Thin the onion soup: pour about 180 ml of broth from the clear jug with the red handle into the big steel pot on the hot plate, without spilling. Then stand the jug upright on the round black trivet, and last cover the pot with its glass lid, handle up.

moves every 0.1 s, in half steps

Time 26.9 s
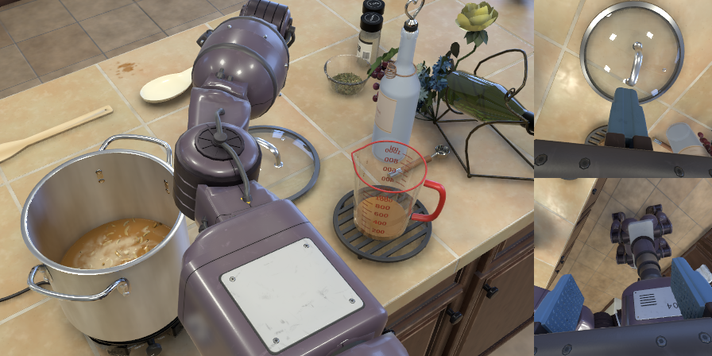C547 R582599375499600500598501480094e654562327 L490686465487599510558500581000e482635375

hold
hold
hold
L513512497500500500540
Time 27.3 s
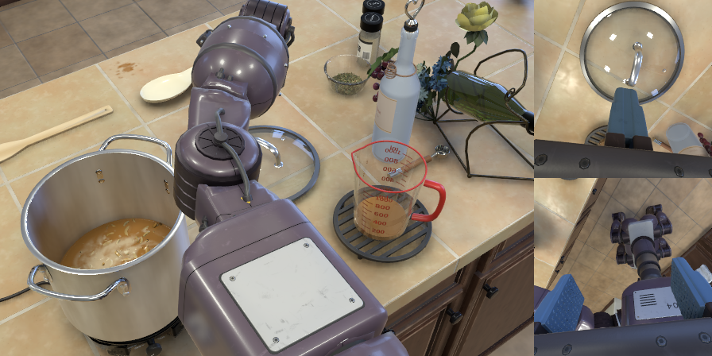C547 R582599375499600500598501480094e654562327 L489686465487599509558500581000e482635375

L525530495500500500540
L541548489500500500540
L549556487500500500540
L554560487500500500540
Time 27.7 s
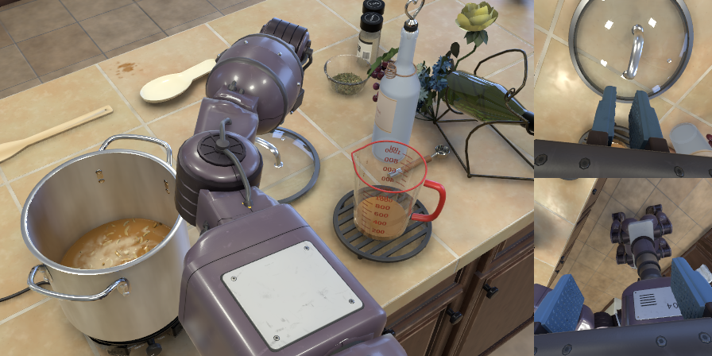C547 R582599375499600500598501480094e654562327 L498696463487599509558500582025e482639375

L548556488500500500540
L536540491500500500540
L521524493500500500540
L511510496501500498533
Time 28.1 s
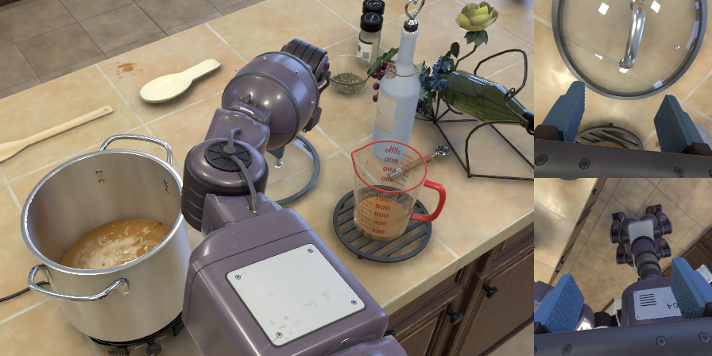C547 R582599375499600500598501480094e654562327 L505703461487599509558500582082e483643376

hold
hold
hold
L485510513499500502460
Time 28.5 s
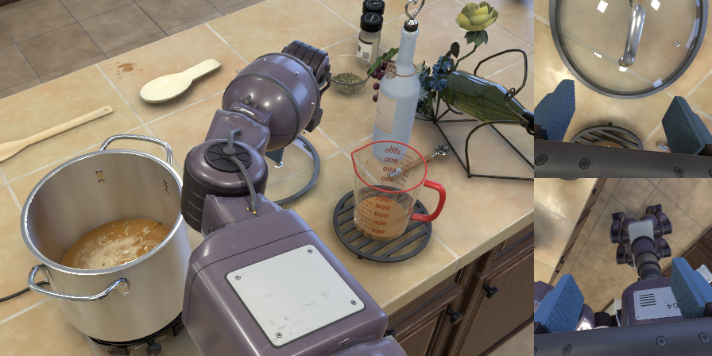C547 R582599375499600500598501480094e654562327 L505704461487599510558499581094e483643376

L468522524499498502460
L455536536498498499460
L451542540
L460546531
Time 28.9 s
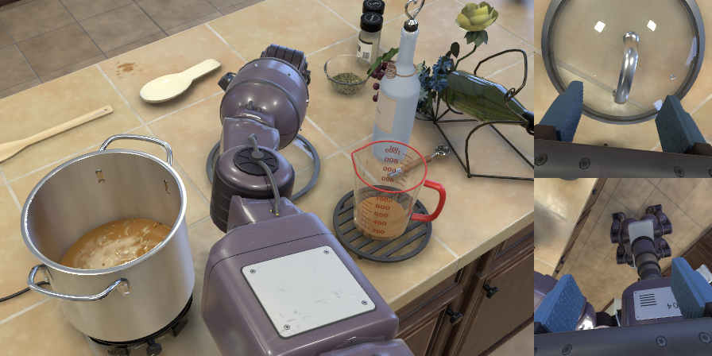C547 R582599375499600500598501480094e654562327 L496711468488599508557500582071e492649379

L474544521501500503464
L486538511
L493530505
L496518503
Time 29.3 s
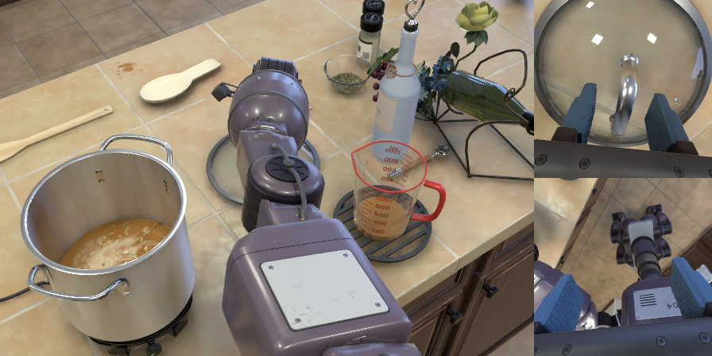C547 R582599375499600500598501480094e654562327 L493718470487599508557501582050e501655382

L499508502
hold
hold
hold
